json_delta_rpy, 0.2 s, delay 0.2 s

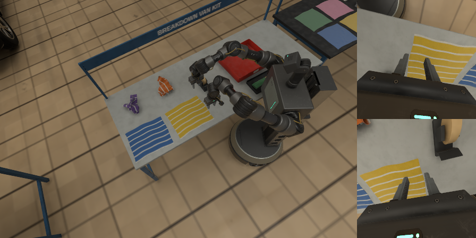R 652 -170 172, 0 0 -100, -87 -50 0, 40. L 543 21 172, 0 0 -100, 87 50 0, 40. Base. Camera 663 745 1407, 9 -45 -89, -100 -2 -9

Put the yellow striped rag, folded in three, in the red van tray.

{"right": {"position": {"x": -0.2, "y": -0.6, "z": -0.2}, "rotation": {"roll": 0.0, "pitch": 0.0, "yaw": -0.2}}, "left": {"position": {"x": 0.0, "y": -0.5, "z": -0.4}}, "base": {"forward": 0.1, "left": 0.0, "turn_left": 0.2}}
